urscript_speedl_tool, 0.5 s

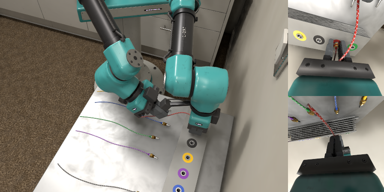R 57 650 409, 74 61 -27, 34 0 94, 1. L 160 661 367, 0 100 -5, 30 5 95, 18. Camera 739, 0 81 59, 100 -1 0

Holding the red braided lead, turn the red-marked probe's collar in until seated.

speedl(in_tool([0.000, 0.000, 0.000, 0.00, 0.00, 0.00]), a=5) # right
rq_move(247) # right
speedl(in_tool([-0.001, 0.000, 0.001, 0.00, -0.01, -1.96]), a=5) # left
rq_move(206) # left
